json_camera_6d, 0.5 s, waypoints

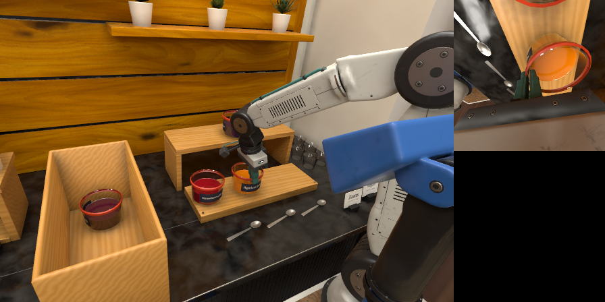R 90 93 859, 13 82 56, -42 -46 78, 5. Camera 586, 7 -87 -48
{"arm": {"position": [0.090, 0.093, 0.859], "rotation": [-0.899, 0.336, -0.281, -0.418, -0.464, 0.781], "gripper": 0.005}}

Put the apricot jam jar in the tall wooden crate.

{"arm": {"position": [0.091, 0.080, 0.852], "rotation": [-0.899, 0.335, -0.281, -0.417, -0.464, 0.781], "gripper": 0.000}}
